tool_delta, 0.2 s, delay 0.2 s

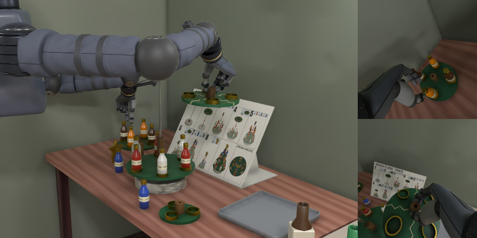R 99 268 1365, -25 90 35, 82 0 57, 21, tips 16 28 124, 24 64 125, 6 64 125, -10 43 56, -22 42 51. L -205 497 1846, 0 100 0, 28 0 -96, 28, tips 15 -25 124, 24 -68 125, 6 -68 125, -10 -40 66, -22 -40 59. Base. Camera 1409, 0 26 97, 100 0 0

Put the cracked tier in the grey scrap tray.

R397517554483500534485t502520494i498491497m500489496r500499500l500500500 L500500500t500500500i500500500m500500500r500500500l501500499
